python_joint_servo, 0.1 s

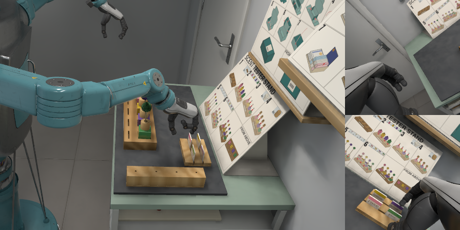R joints 106 39 -102 89 57 -52 71, 661 -183 118, 14 14 -98, 99 -7 13, 26, tips 15 16 125, 15 72 126, 6 43 74. L joints 106 87 -74 131 76 -85 53, 423 372 213, -1 0 -100, -99 -17 1, 50, tips 15 -14 124, 24 -79 125, 6 -79 125. Torso joints 270. Base. Camera 438 -1062 715, 17 84 -52, 98 -12 13
right.servo_j([1.842, 0.679, -1.789, 1.552, 1.001, -0.910, 1.243])
right.gripper.move(0.026)
right.move_thumb(0.015, 0.016, 0.125)
right.move_index(0.015, 0.072, 0.126)
right.move_middle(0.006, 0.043, 0.074)
left.servo_j([1.852, 1.525, -1.296, 2.292, 1.323, -1.485, 0.924])
left.gripper.move(0.050)
left.move_thumb(0.015, -0.014, 0.124)
left.move_index(0.024, -0.079, 0.125)
left.move_middle(0.006, -0.079, 0.125)
torso.move(0.270)
base.move(0.000, 0.000, 0.000)

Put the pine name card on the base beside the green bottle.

right.servo_j([1.760, 0.653, -1.777, 1.431, 0.931, -0.791, 1.256])
right.gripper.move(0.013)
right.move_thumb(0.015, 0.026, 0.125)
right.move_index(0.015, 0.063, 0.126)
right.move_middle(0.006, 0.044, 0.074)
left.servo_j([1.853, 1.526, -1.296, 2.292, 1.324, -1.485, 0.924])
left.move_thumb(0.016, -0.014, 0.124)
left.move_index(0.024, -0.080, 0.125)
left.move_middle(0.006, -0.078, 0.125)
